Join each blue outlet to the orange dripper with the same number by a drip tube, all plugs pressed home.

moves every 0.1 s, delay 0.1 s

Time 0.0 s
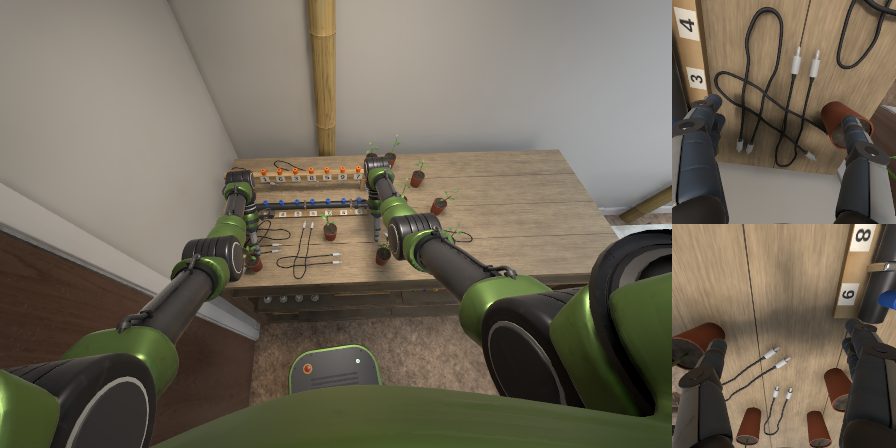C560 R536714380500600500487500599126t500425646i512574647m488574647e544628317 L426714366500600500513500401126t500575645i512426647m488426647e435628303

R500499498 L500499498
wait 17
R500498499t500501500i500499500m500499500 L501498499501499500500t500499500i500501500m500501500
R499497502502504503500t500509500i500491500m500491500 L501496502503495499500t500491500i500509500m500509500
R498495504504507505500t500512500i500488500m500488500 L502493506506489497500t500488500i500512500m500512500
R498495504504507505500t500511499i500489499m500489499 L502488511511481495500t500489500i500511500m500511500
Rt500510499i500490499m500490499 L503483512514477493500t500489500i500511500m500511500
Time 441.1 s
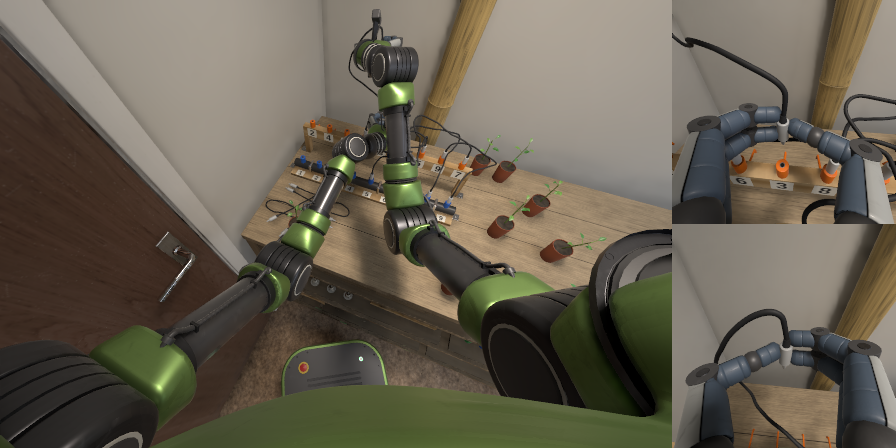C560 R532588444532522592594485470005t500489628i512511630m488512630e541625320 L542631422528519594595509470005t500511628i512489630m488489630e472628297

L499524498
L499514498
hold
hold
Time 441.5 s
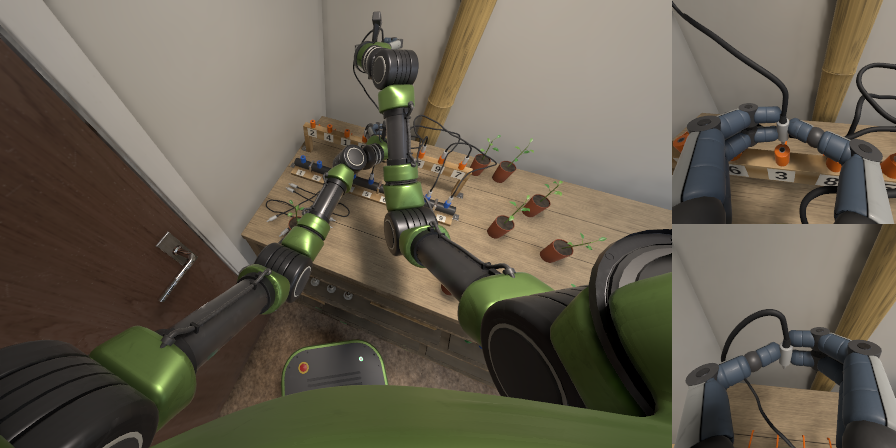C560 R532588444532521592594485470005t500489628i512511630m488512630e541625319 L542640422528518594595509470005t500511628i512489630m488488630e471628297

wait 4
R498498499 L498498498
hold
L498498498
hold
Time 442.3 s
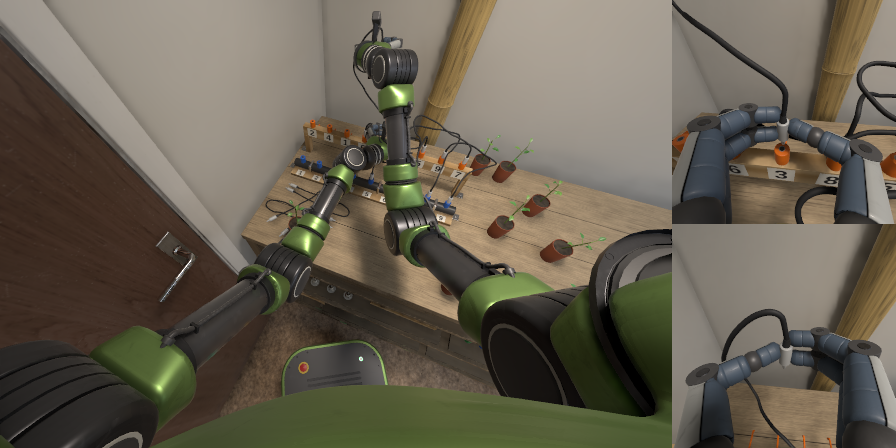C560 R532588444532521592594485470005t500489628i512511630m488512630e541625319 L542640422528518594595509470005t500511628i512489630m488489630e471628297

R499499498
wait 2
L499502499499500500500
L499504499499500501500
L498506499499500501500
L499506499
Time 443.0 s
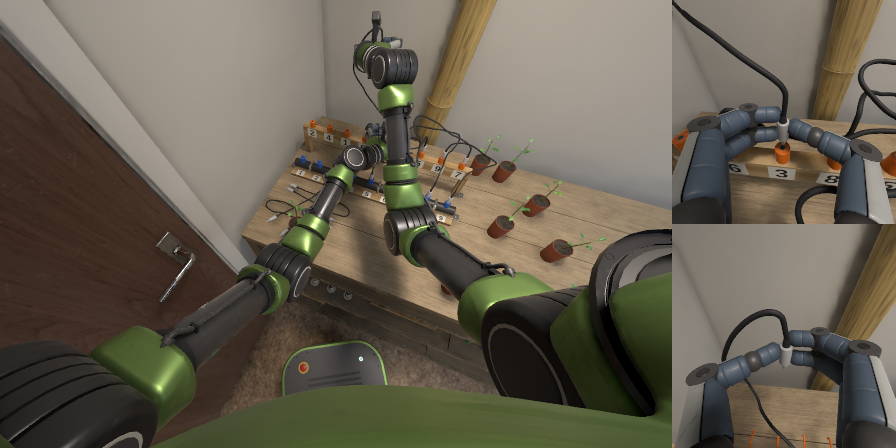C560 R532588444532521592594485470005t500489628i512511630m488512630e541625319 L541640422528519594595509470005t500511628i512489630m488489630e471628297

L499505499
L499504499
L499503498
hold
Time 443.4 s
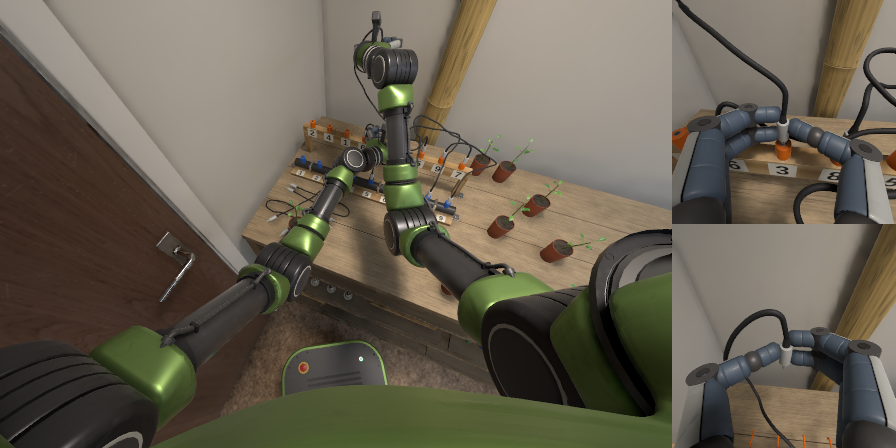C560 R532588444532521592594485470005t500489628i512511630m488512630e541625319 L541643422528520594595509470005t500511628i512489630m488489630e471628297

hold
hold
hold
L499498499
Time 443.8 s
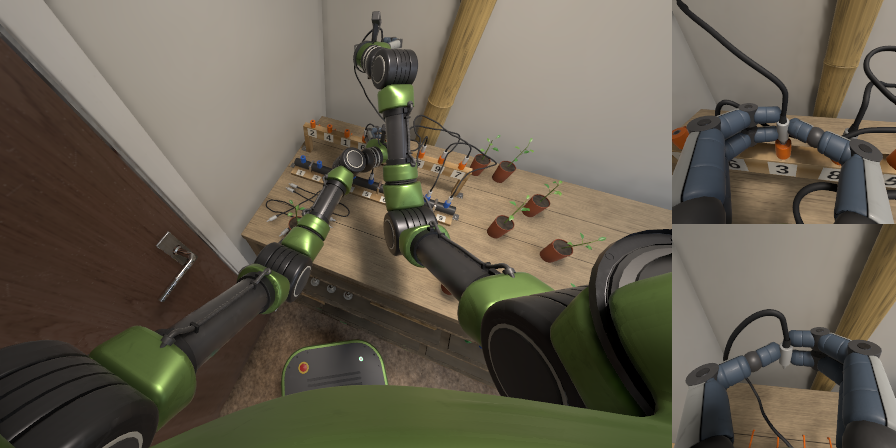C560 R532588445532521592594485470005t500489628i512511630m488512630e541625319 L541643422528520594595509470005t500511628i512489630m488489630e471628297

L499495499
L499491498
L498489496500500500500
L497490492
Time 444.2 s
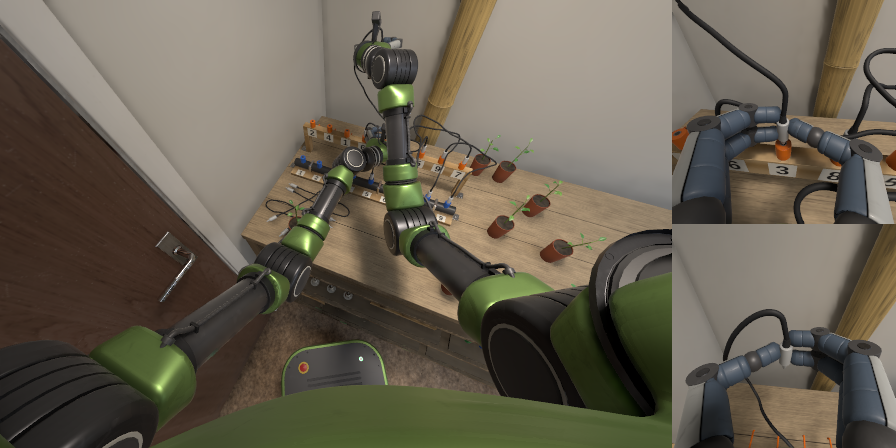C560 R532588444532521592594485470005t500489628i512511630m488512630e541625319 L541642422528520594595509470005t500511628i512489630m488489630e471628297

L495492488
L494495485
L493498483
L493502485
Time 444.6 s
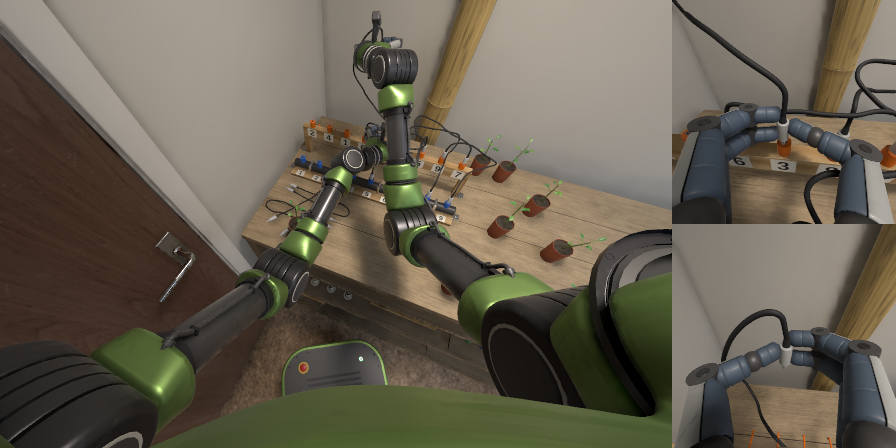C560 R532588444532521592594485470005t500489628i512511630m488512630e541625319 L540639419528520594595509470005t500511628i512489630m488489630e470631294

L494503488
L496502492
hold
hold
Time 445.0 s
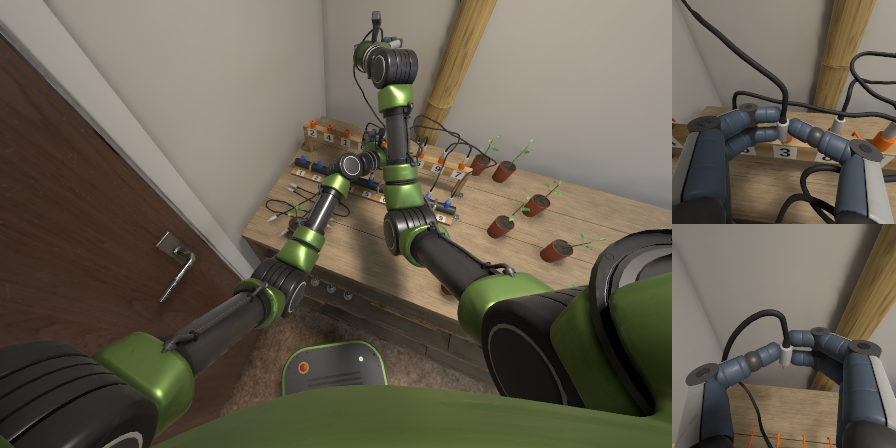C560 R532588444532521592594485470005t500489628i512511630m488512630e541625319 L538640415528520594595509470005t500511628i512489630m488489630e468635290

hold
hold
L501500503
L503500508
L505500512
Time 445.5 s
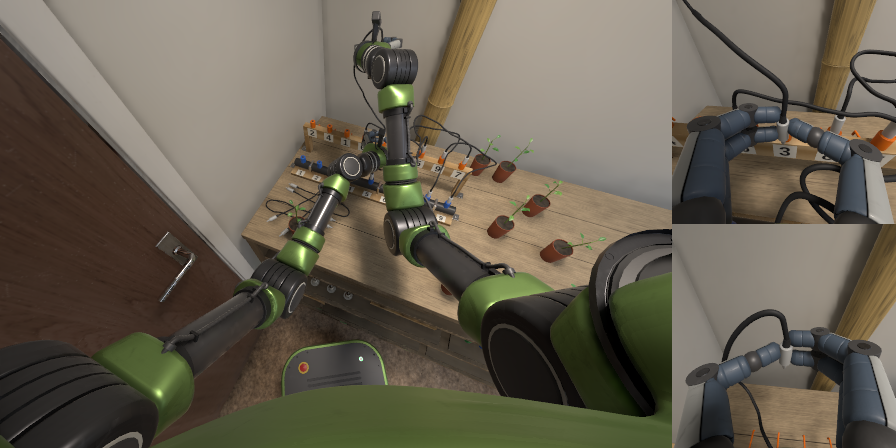C560 R532588444532521592594485470005t500489628i512511630m488512630e541625319 L539641416528520594595509470005t500511628i512489630m488489630e468635290

L505499513
L505499512
L504498510
L502499506
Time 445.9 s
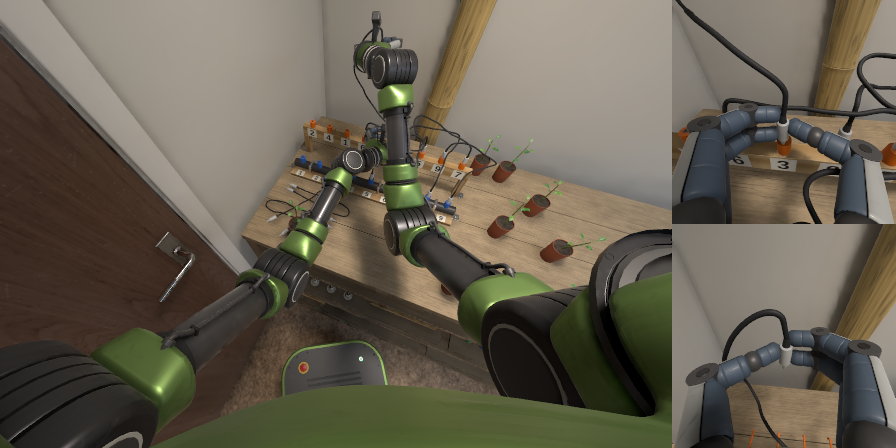C560 R532588444532521592594485470005t500489628i512511630m488512630e541625319 L541641420528520594595509470005t500511628i512489630m488489630e470631294

L501498503
L500499501
hold
hold
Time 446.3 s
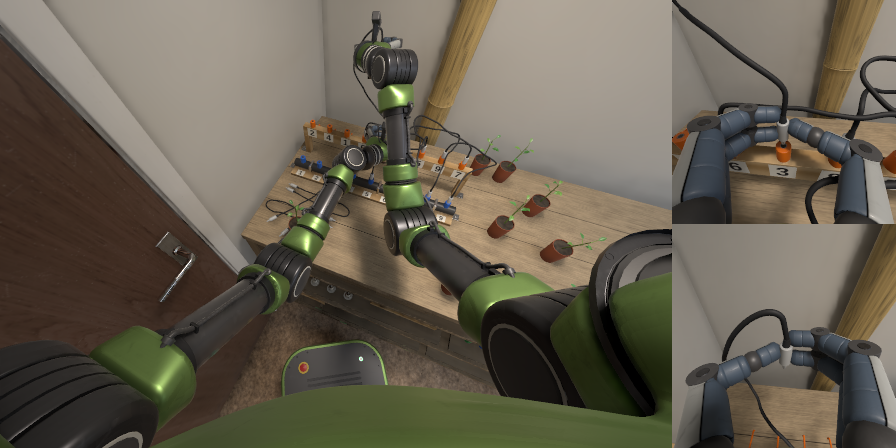C560 R532588444532521592594485470005t500489628i512511630m488512630e541625319 L541641422528520594595509470005t500511628i512489630m488489630e471628297

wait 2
L499499498501500500500
L499501498
L500503498
L500505498
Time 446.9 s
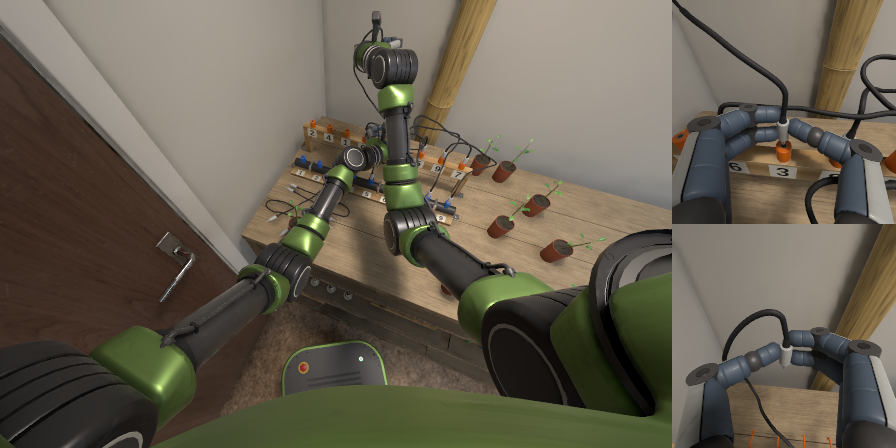C560 R532588444532521592594485470005t500489628i512511630m488512630e541625319 L541641422528520594595509470005t500511628i512489630m488489630e471628297

L500505498
hold
hold
hold
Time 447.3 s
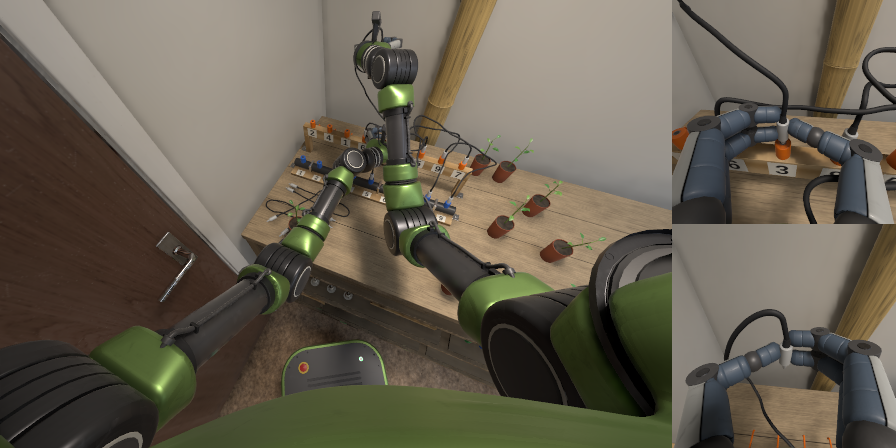C560 R532588444532521592594485470005t500489628i512511630m488512630e541625319 L542643422528519594595509470005t500511628i512489630m488488630e471628297

L499504498t500488492i500510495m500511494
L500507498
L500514498499500501500
L501519498498500501500t500488492
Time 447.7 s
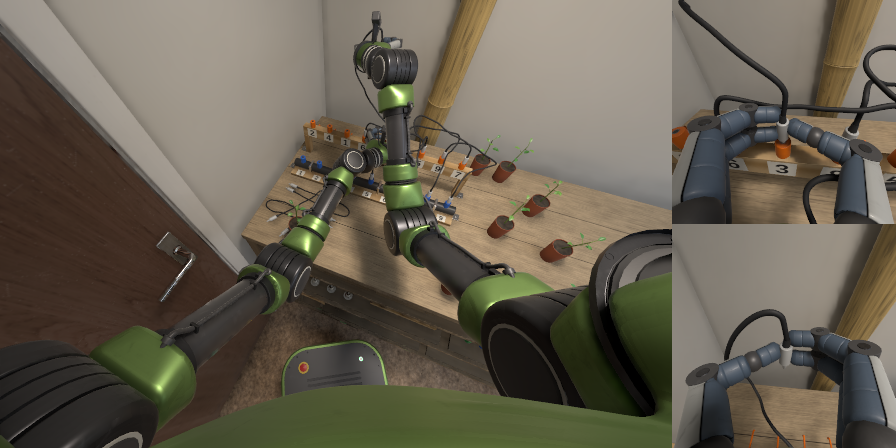C560 R532588445532521592594485470005t500489628i512511630m488512630e541625320 L542644422528519594595509470005t500511627i512490630m488488630e471628297

L502521499
L502522499497500501500
L501519497
L501520495
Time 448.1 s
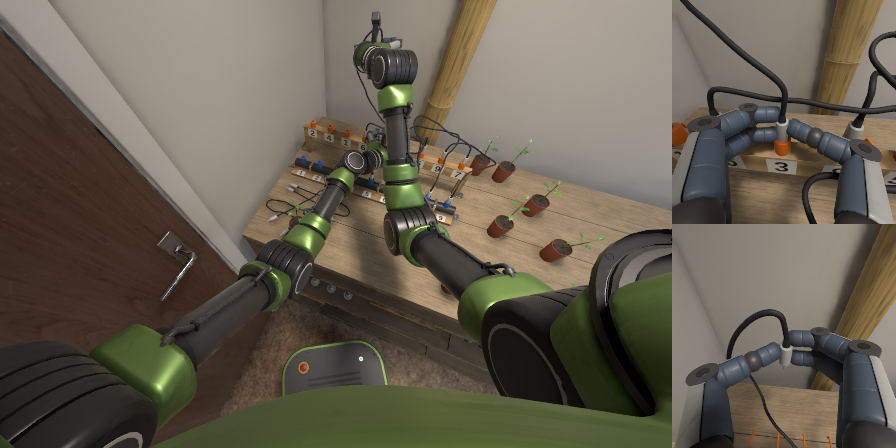C559 R532588445532521592594485470005t500489628i512511630m488512630e542625321 L542646424528520594595510470004t500510627i512489630m488488629e473627299

hold
L501520496
hold
hold
hold
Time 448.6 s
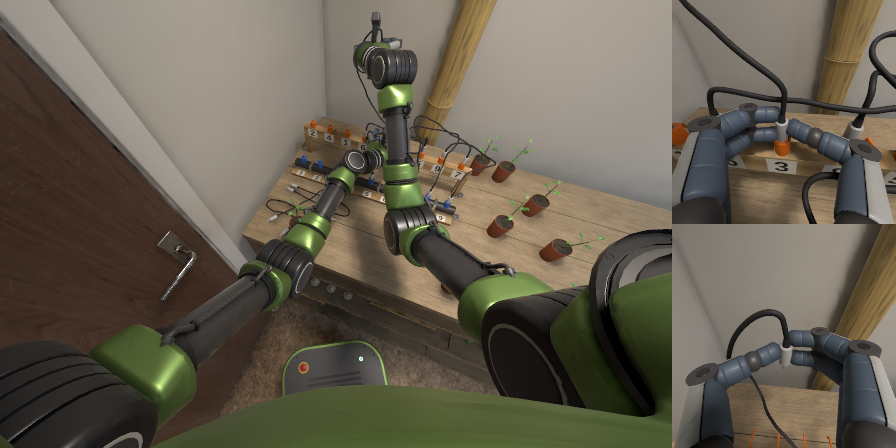C559 R532588445532521592594485470005t500489628i512511630m488512630e542625321 L542646424527520594595510470004t500510627i512489630m488488629e473627300

hold
L500512496499501500500
L499505496500501499500
L498499497
L498495497501500499500
L498494497
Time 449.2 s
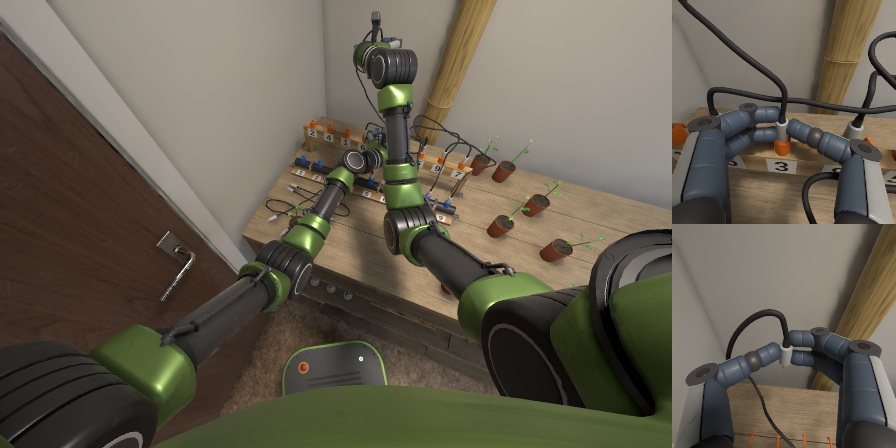C560 R532588445532521592594485470005t500489628i512511630m488512630e541625320 L542645423528520594595510469004t500510627i512489630m488488630e472628298

hold
hold
hold
Lt500489493i500510494
Lt500494496i500505496m500507496
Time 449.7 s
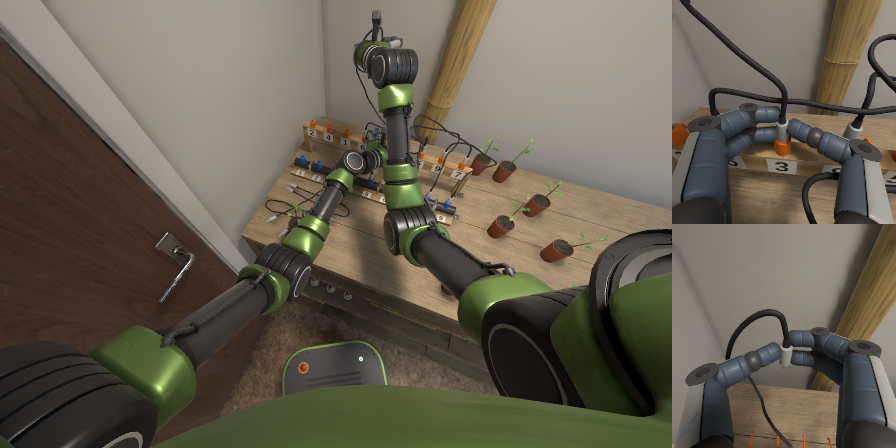C560 R532588444532521592594485470005t500489628i512511630m488512630e541625319 L541645422528520594595510470005t500510627i512489630m488488630e471628296

Lt500504500i500496499m500497499
Lt500511502i500490500m500491500
Lt500512503i500489501m500490501
Li500492501
L499502498t500504501
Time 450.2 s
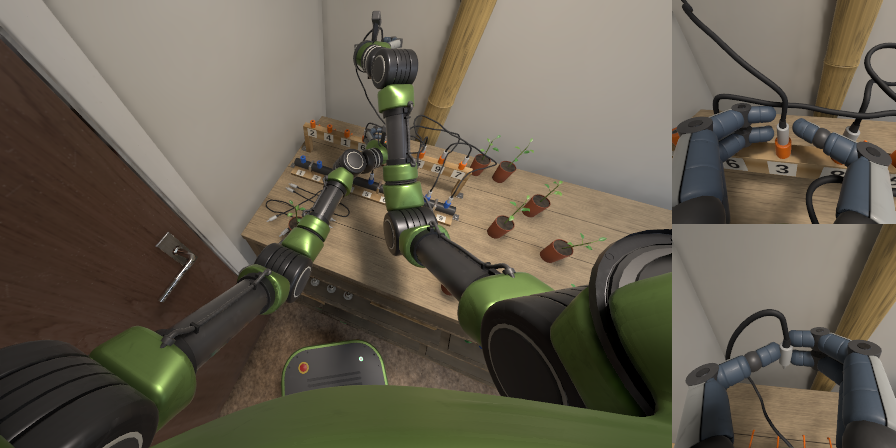C560 R532588444532521592594485470005t500489628i512511630m488512630e541625319 L541644422528519594595510470021t500519629i512482630m488481630e471628297

Li500499500m500499500
hold
hold
L499498496
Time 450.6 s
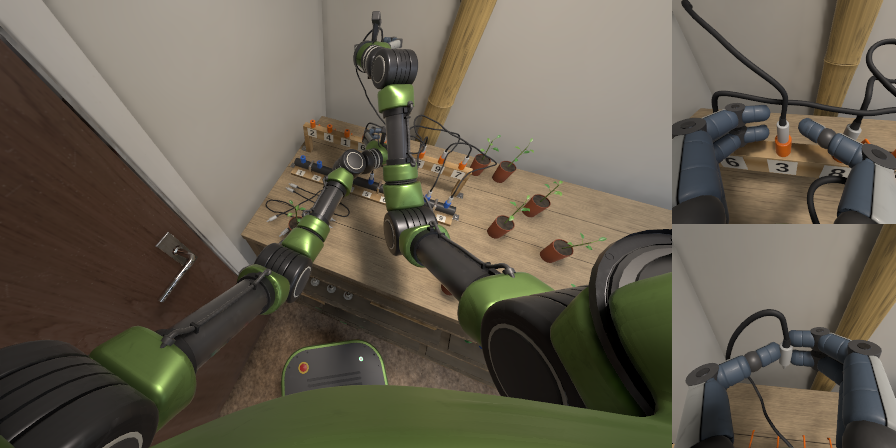C560 R532588444532521592594485470005t500489628i512511630m488512630e541625319 L541644422528519594595510470028t500523630i512478631m488478631e471628296

L496496489t500500499
L493492477
L488487460
L483481445
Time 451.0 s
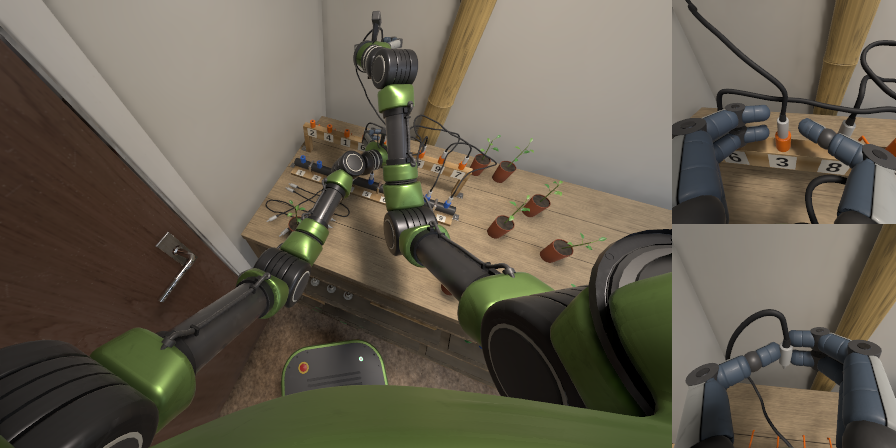C560 R532588444532521592594485470005t500489628i512511630m488512630e541625319 L540643419528520594595510470028t500523629i512478631m488478631e470631293

R497500495499499500500 L475477437501503501500
R494502492498497502500 L466473437502507501500
R487508486497494504500 L454468449504514502500t500499501
R482513481496491505500 L445463461507520503500
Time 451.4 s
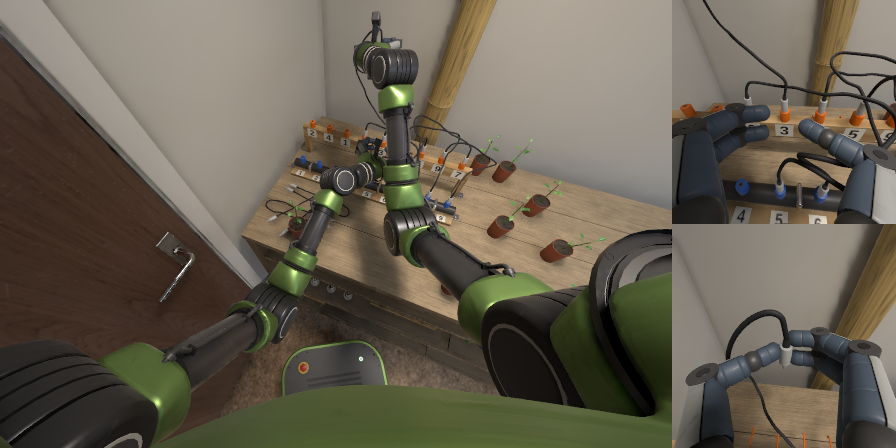C560 R531588444531522592595486472005t500489628i512511630m488512630e541626319 L533636399531519593594511467028t500523629i512478631m488478631e462644277

R478517478498491506500 L440457468511522502500
R477519478500493506500 L441454468514521501500
R477521479503496505500 L443453464515516500500
R477523480506499505500 L445453460515511499500t500501500
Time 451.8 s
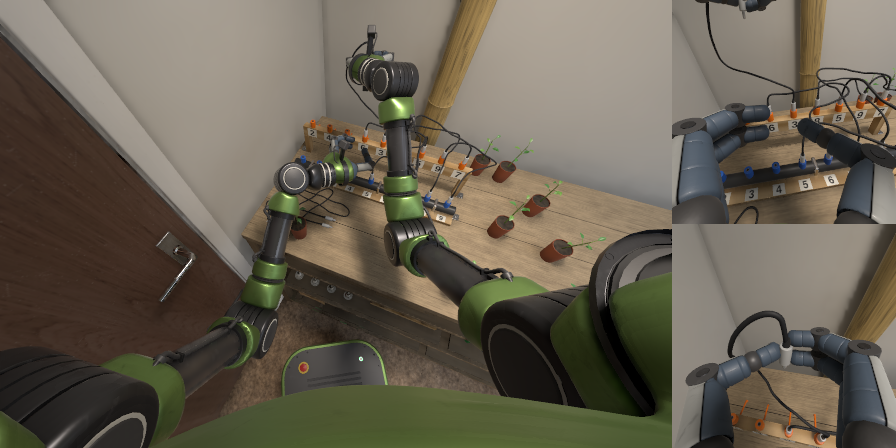C560 R524594437520527594598492481005t500489628i512511630m488512630e542631314 L514622386552511585583518447027t500522630i512478631m488478631e451648271

R476529479511503504500 L446455456512504499500
R474535476514506503500 L449457455508497499500
R469543469515507499500 L454461459502489499500
R466549464513506497500 L461465467496483499500
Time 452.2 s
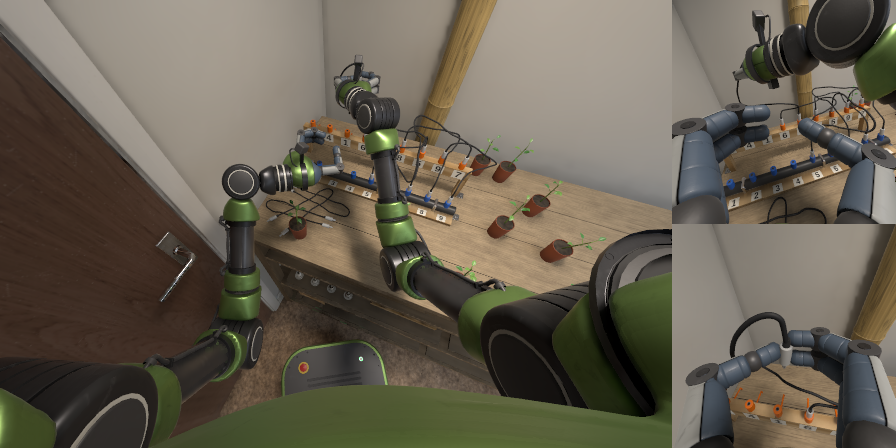C560 R516604430521518596598499479005t500489628i512511630m488512630e540640302 L495606372558499582579525444028t500523630i512478631m488478631e445651264

R466555463505505494500 L473474483490481497500
R470558467497503493500 L485482498486482496500
R478560474490503493500 L496490511485485496500
R486561480487503495500 L502494516486488496500
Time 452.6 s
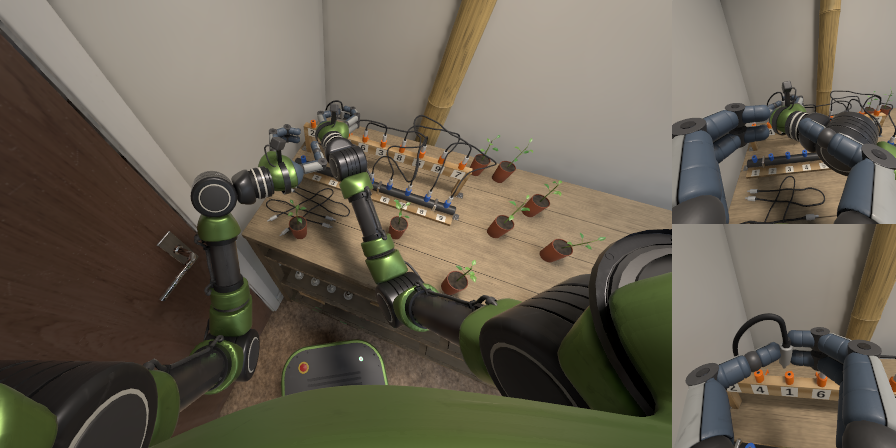C559 R504622419528508596596495472005t500489628i512511630m488512630e538647286 L484597365540506591590518460028t500523630i512478631m488478631e444652261

R493560486489503496500 L505497514490491497500
R497559490492503498500 L505498509493494498500
R499553494495502499500
R500546496 L501499501
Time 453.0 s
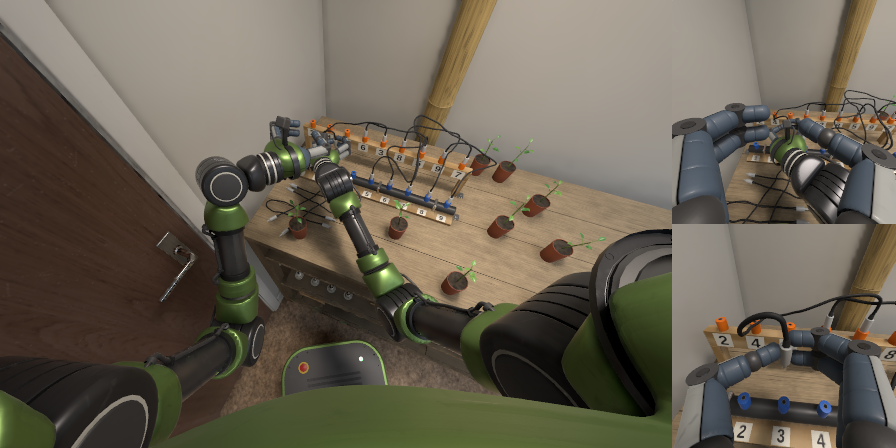C560 R500644413532519593594486470005t500489628i512511630m488512630e538649280 L484596370529518594595510469028t500523630i512478631m488478631e446650268

R500537499
R500528499
R500516499
R500507499
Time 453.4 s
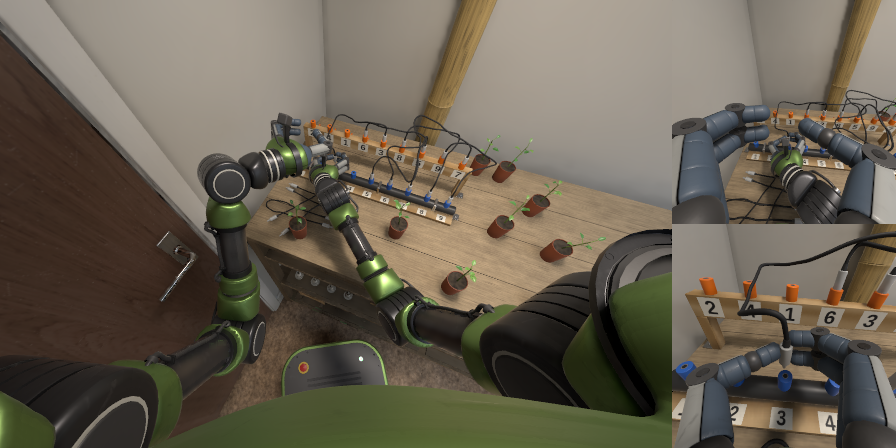C560 R500659412533521592594485470005t500489628i512511630m488512630e538650279 L484596370528519594595509470028t500523630i512478631m488478631e446650269

hold
hold
hold
hold
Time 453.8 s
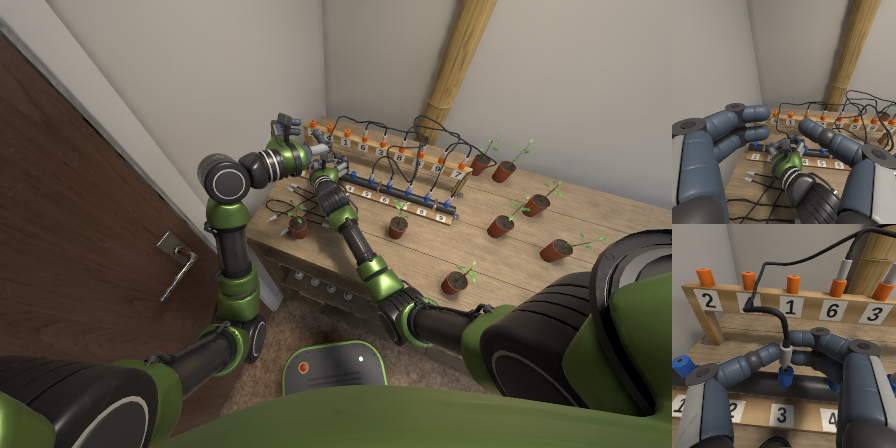C560 R500661412533521592594485470005t500489628i512511630m488512630e538650279 L484596370528519594595509470028t500523630i512478631m488478631e446650269

R501499499
R502499500 L501500499
L502500499
hold
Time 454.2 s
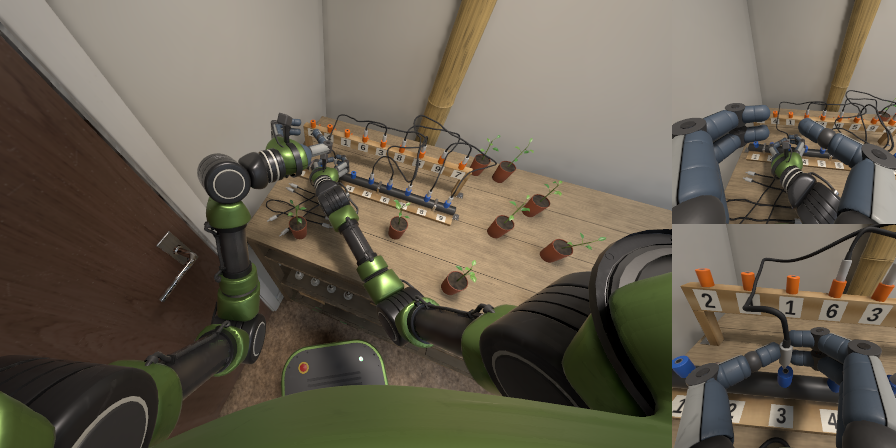C560 R501661412533521592594485470005t500489628i512511630m488512630e539650279 L484596370528519594595509470028t500523630i512478631m488478631e446650269

L501500499
hold
hold
R501502499501499500500
R502505499
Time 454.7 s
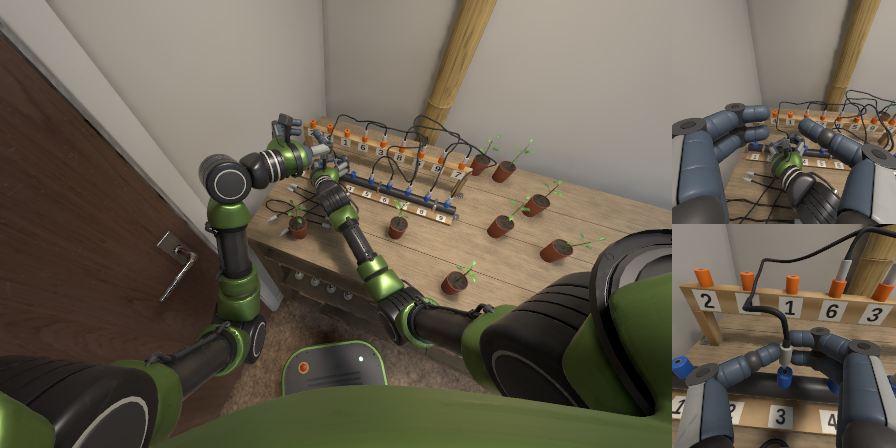C560 R501661413533521592594485470005t500489628i512511630m488512630e539650279 L485596370528519594595509470028t500523630i512478631m488478631e446650268

R503507499
R502506499501500500500
R500506499
R500505499
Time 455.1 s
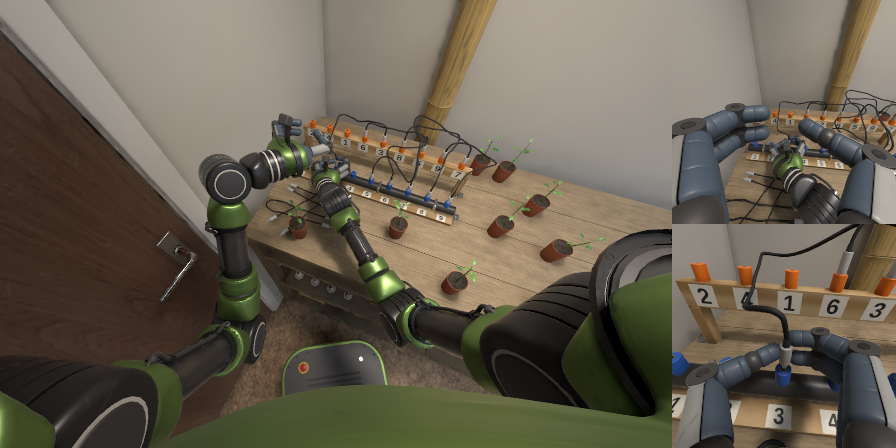C560 R501663413532520593594486470005t500489628i512511630m488512630e539650278 L485596370528519594595509470028t500523630i512478631m488478631e446650268

R499504499
hold
R500501499
hold
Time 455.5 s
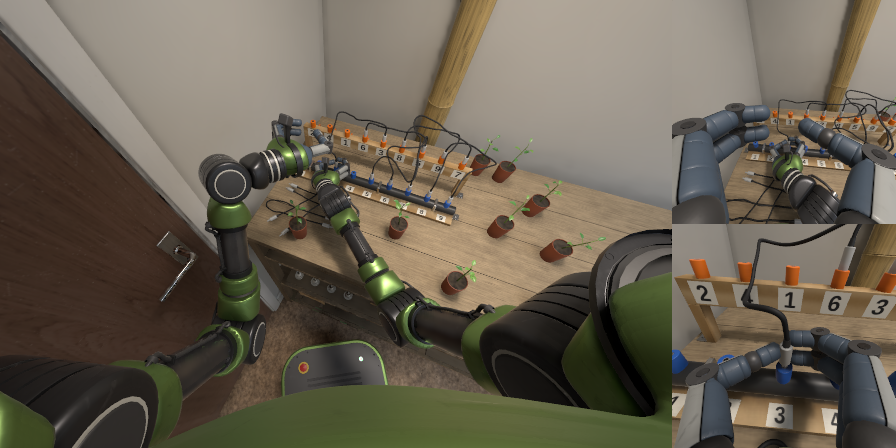C559 R501664413532519593594486470005t500489628i512511630m488512630e539650279 L485596371528519594595509470028t500523630i512478631m488478631e446650269

hold
hold
R500503499t500511493i500490495m500489494
R500507499499500500500t500512492
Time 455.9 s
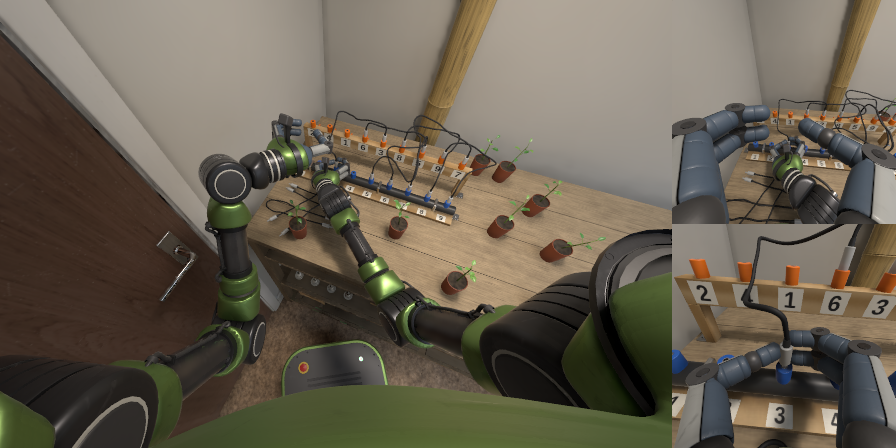C559 R501664413532520593594486470005t500489627i512511630m488512630e539650279 L485596371528519594595509470028t500523630i512478631m488478631e446650269

R499512499
R499516499498500500500
R499516500i500489494
R500517500
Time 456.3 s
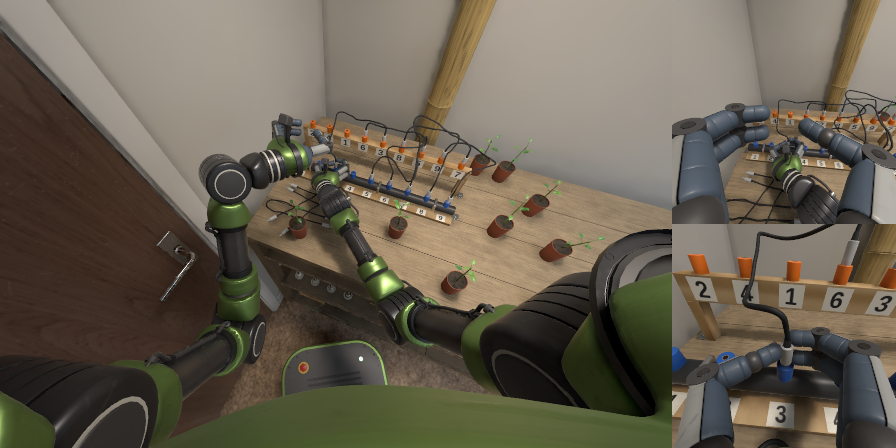C559 R501666414532520593594486470004t500490626i512512630m488512630e538650280 L485596371528519594595509470028t500523630i512478631m488478631e446650269

R500517499
R499517497
R500517497
R500516498
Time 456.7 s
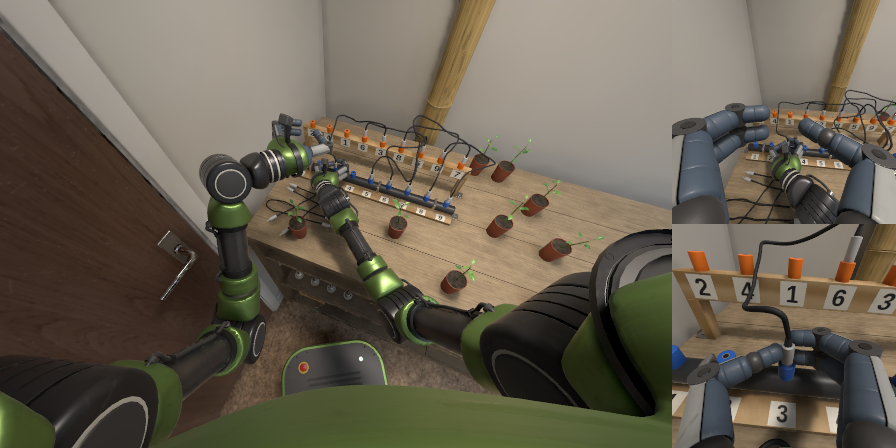C559 R500667414532520593594485471004t500492626i512513631m488514631e538650281 L485596371528519594595509470028t500523630i512478631m488478631e446650270

hold
hold
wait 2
R501509497
R502504497500501500500
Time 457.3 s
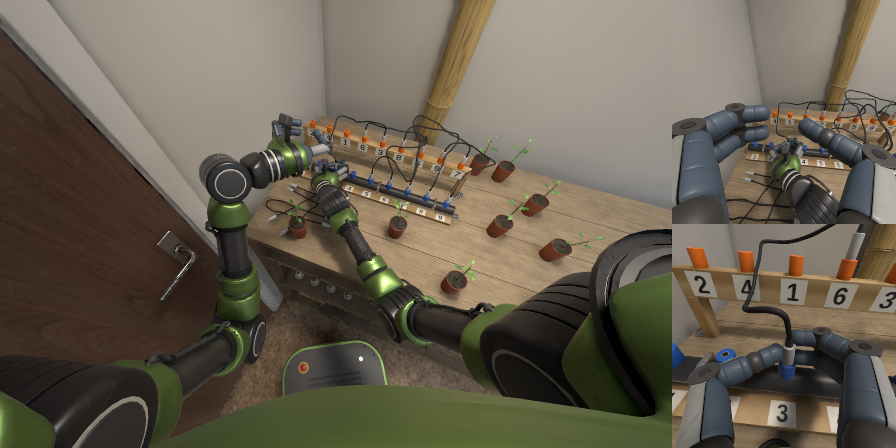C559 R500667415532520593594485471004t500492625i512513631m488514631e538650281 L484596371528519594595509470028t500523630i512478631m488478631e446650270

R502500497
R502497496501500501500
R502496496501500501500
R501497497
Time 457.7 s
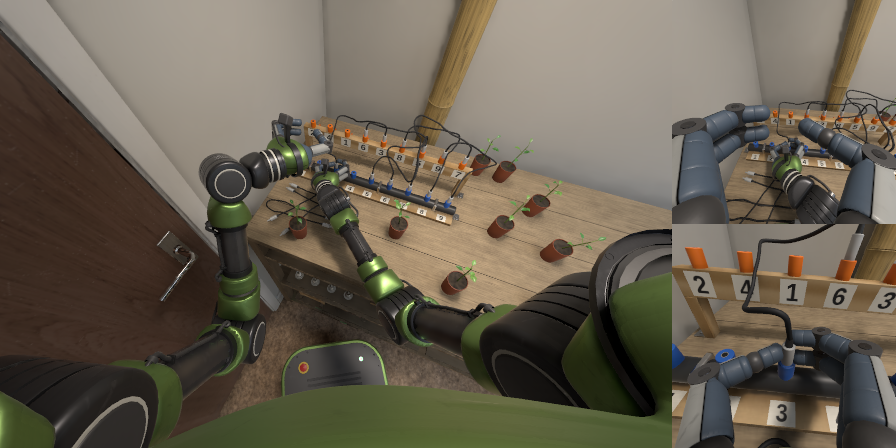C560 R501667413532521592594485470004t500492626i512512631m488514631e539650279 L485596371528519594595509470028t500523630i512478631m488478631e446650269

hold
hold
hold
Rt500510494
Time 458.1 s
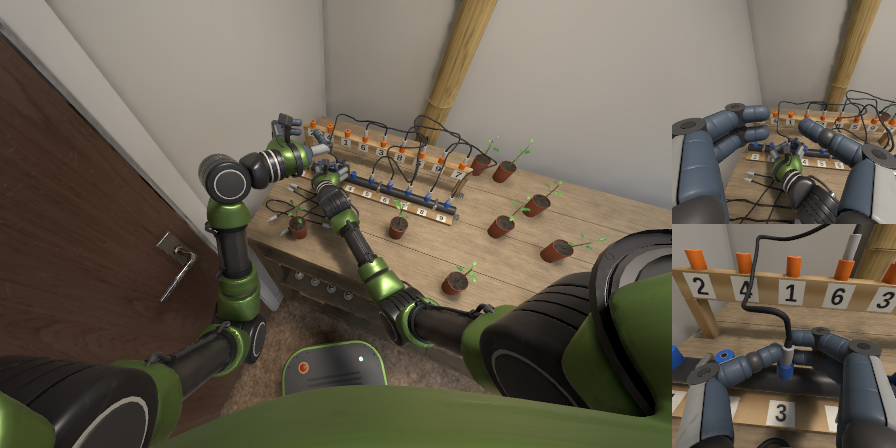C560 R501667413532520592594486470004t500491626i512512631m488513631e539650278 L485596370528519594595509470028t500523630i512478631m488478631e446650268

Rt500505497i500493495m500492495
Rt500497501i500500498m500499498
Rt500491503i500506499m500505499
Rt500491503i500506500m500506500
Rt500492502i500506500m500506500
Rt500497501i500503500m500502500
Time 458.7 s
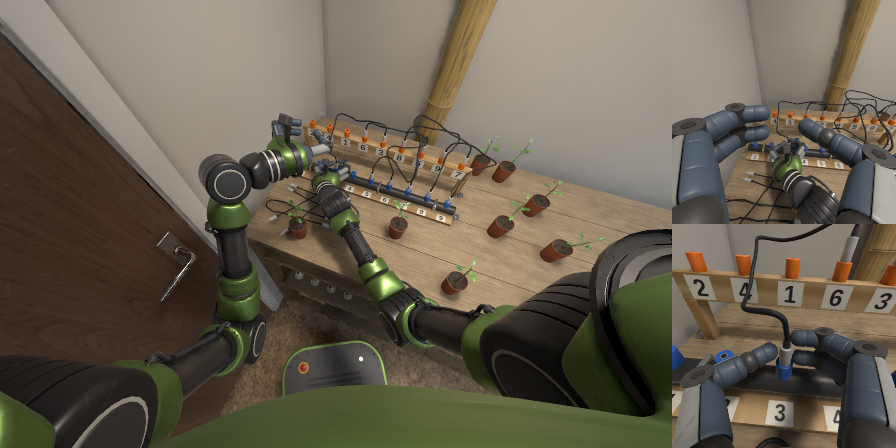C560 R501666413532520592594486470015t500484629i512516630m488516630e539650279 L485596370528519594595509470028t500523630i512478631m488478631e446650269

Ri500501500
hold
hold
R501498497
R501495487
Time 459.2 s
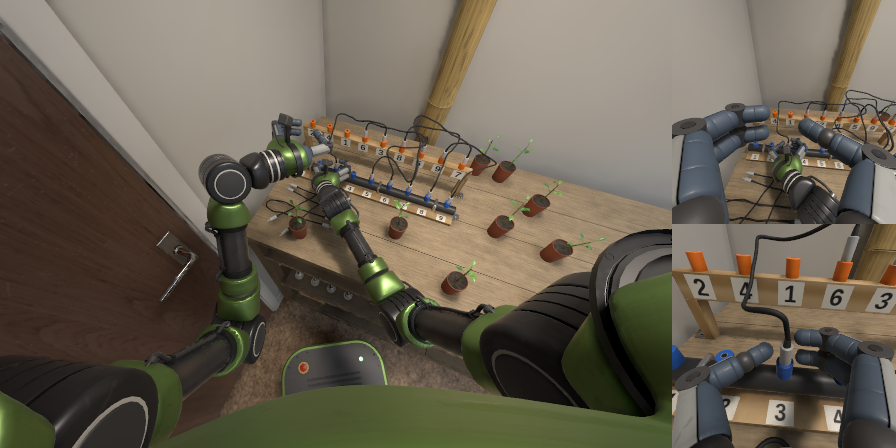C560 R501666413532520592594486470021t500481630i512518630m488518630e539650279 L485596370528519594595509470028t500523630i512478631m488478631e446650268

R501490474
R500484456
R501479446501500498500
R503475453504498487500 L500497499499500500500
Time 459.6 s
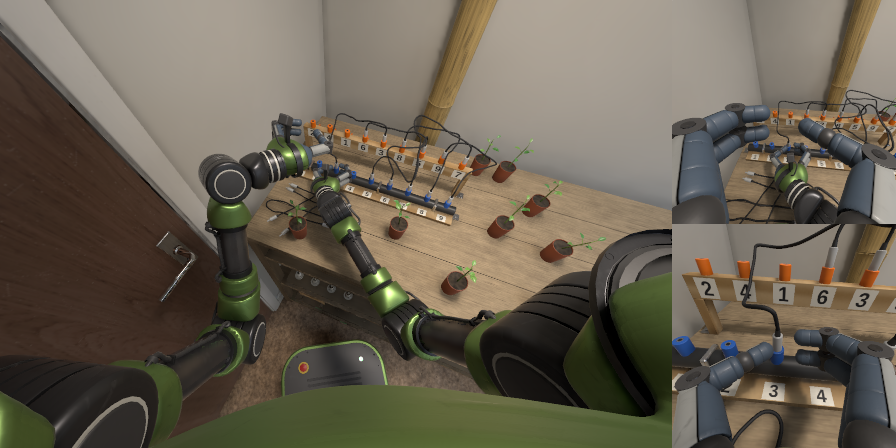C560 R501663402532520592594486470021t500481630i512518630m488518630e541652272 L485596370528519594595509470028t500523630i512478631m488478631e446650268

R506473470508497475500 L499495500498499500500
R505474489510495465500 L499494502
R503476501510494462500 L498494503497499500500
R499478508509493460500 L498494503497499500500
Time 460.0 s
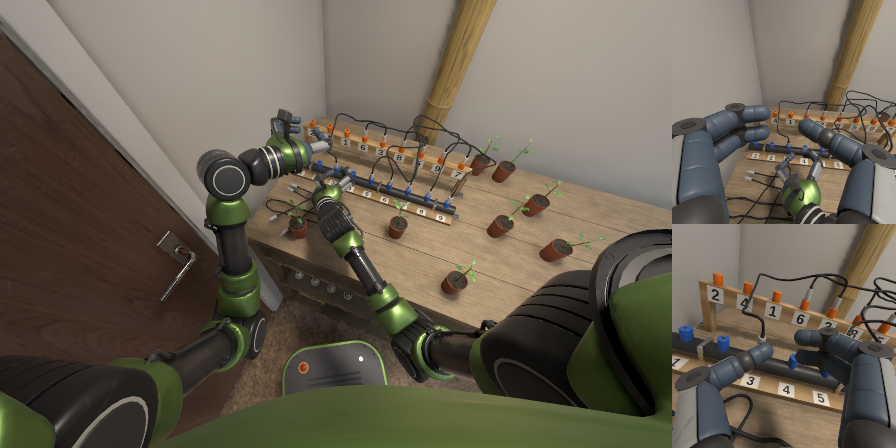C559 R502654393531503595588460472021t500481630i512518630m488518630e546654263 L484595371527521594595509470028t500523630i512478631m488478631e446649271

R496479510509493460500 L498493502497498499500
R492481510508493460500 L498492502497498499500
R489483510508492461500 L499493501
R486484510507492461500 L499492502498499500500
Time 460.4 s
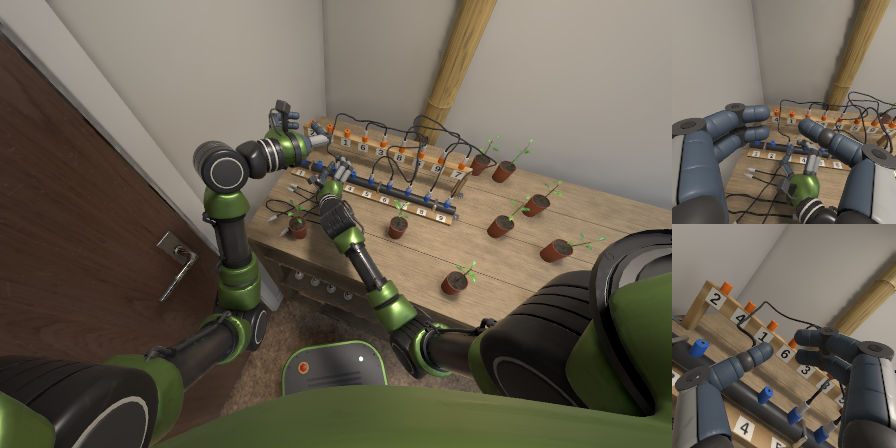C560 R500646397518480596561426473021t500481630i512518630m488518630e545654264 L484592372526524593596507472028t500523630i512478631m488478631e447648274

R484486509506491460500 L498493502498498500500
R482487508505491460500 L498493502497498500500
R481488507504490460500 L498493501497498500500
R480489506503490460500 L498492501
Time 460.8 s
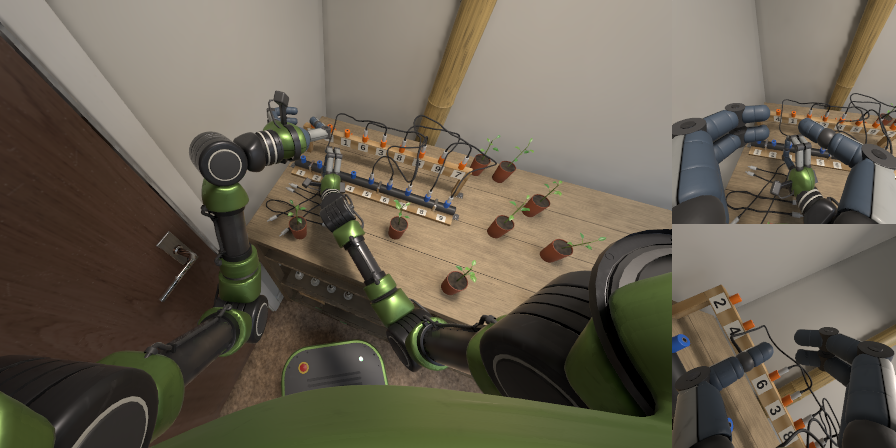C560 R494641400495470595523407472021t500481630i512518630m488518630e544653267 L483590373524527593596506473028t500523630i512478631m488478631e447646278

R479491505502490460500 L498492502498499500500
R478492503502490460500 L498492502498499500500
R478494502501489460500 L498492502497498500500
R479496500500488460500 L498492502
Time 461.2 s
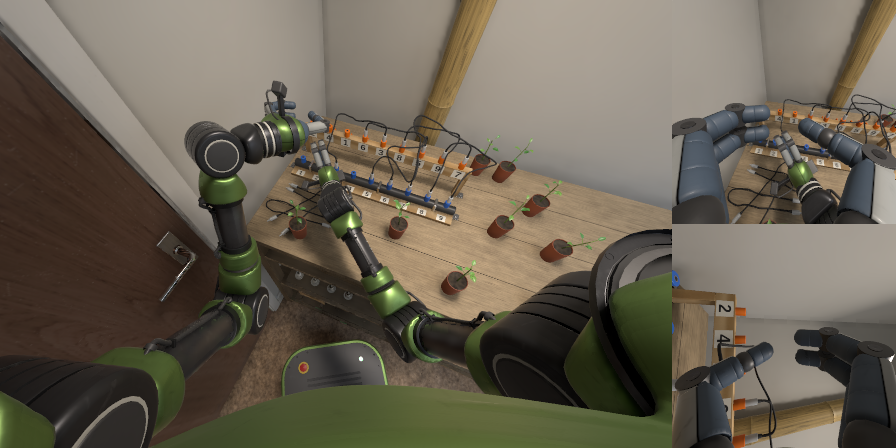C560 R486638402469476592480407469021t500481630i512518630m488518630e542652271 L482588374523530593597505475028t500523630i512478631m488478631e448644282

R480497499498488461500 L499492502498498499500
R480500498497488461500 L499492502498499499500
R481502497495487461500 L498492502497498500500
R482506496494486461500 L498491502
